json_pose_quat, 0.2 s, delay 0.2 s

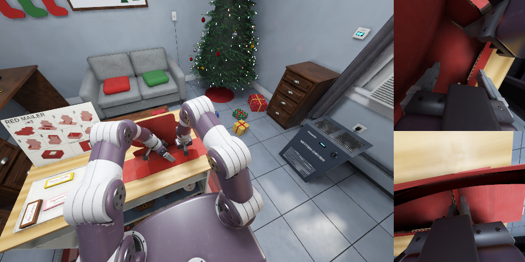R 482 -117 814, 16 1 -99, 3 -100 0, 7. L 466 -13 824, -9 -37 -92, -94 -29 21, 90. Base. Head -21 49. Camera 10 -28 1544, 61 -23 -76, -36 -93 0
{"right": {"position": [0.482, -0.117, 0.814], "rotation": [0.003, -0.997, -0.016, -0.081], "gripper": 0.007}, "left": {"position": [0.466, -0.013, 0.824], "rotation": [0.182, 0.799, -0.568, 0.075], "gripper": 0.090}, "base": [0.000, 0.000, 0.000], "head": [-0.364, 0.862]}

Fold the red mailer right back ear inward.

{"right": {"position": [0.481, -0.117, 0.802], "rotation": [-0.001, -0.999, -0.012, -0.041], "gripper": 0.006}, "left": {"position": [0.467, -0.015, 0.831], "rotation": [0.175, 0.806, -0.560, 0.084]}}
